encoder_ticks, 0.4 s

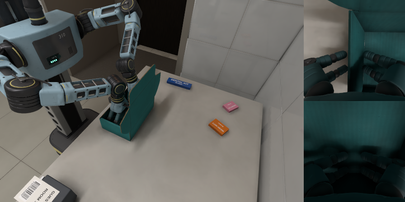R joints 93 16 -107 85 -85 73 -26, 479 -25 -4, 1 1 -100, 6 -100 -1, 24, tips 19 -20 110, 19 20 109, -19 20 109, -19 -21 109. L joints 114 26 -129 106 -101 57 -3, 516 115 20, 37 6 -93, 9 -100 -3, 31, tips 19 25 112, 19 -22 111, -19 -22 111, -19 24 111. Torso joints 582. Base. Camera 865 -425 684, -33 61 -72, 86 50 4
3111,2233,826,3017,1077,2882,1754,24,19,-20,110,19,20,109,-19,20,109,-19,-21,109,3341,2340,579,3253,903,2691,2017,31,19,25,112,19,-22,111,-19,-22,111,-19,24,111,582,0,0,2048

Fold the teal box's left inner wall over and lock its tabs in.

3102,2231,819,3009,1075,2877,1752,28,19,-21,111,19,24,112,-19,27,114,-19,-22,112,3337,2337,578,3249,900,2695,2016,12,19,14,105,19,-11,103,-19,-11,103,-19,11,103,581,0,0,2048
